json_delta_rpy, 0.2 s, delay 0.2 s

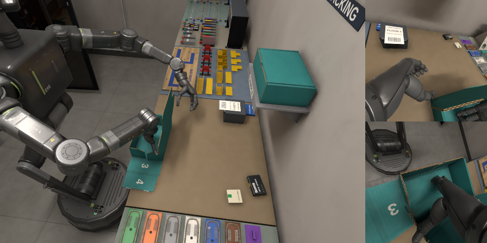R 485 -69 883, 29 -28 -92, -47 79 -39, 96, tips 15 -37 106, 21 130 107, 4 131 108, -13 131 105, -30 124 85. L 615 153 968, -21 -76 -61, -96 3 29, 60, tips 15 -10 124, 21 -85 126, 4 -85 125, -12 -85 121, -27 -87 109. Base. Camera 685 -681 1733, -7 69 -72, 99 12 2

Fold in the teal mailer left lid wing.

{"left": {"position": {"x": -17.3, "y": 0.1, "z": 0.0}}}
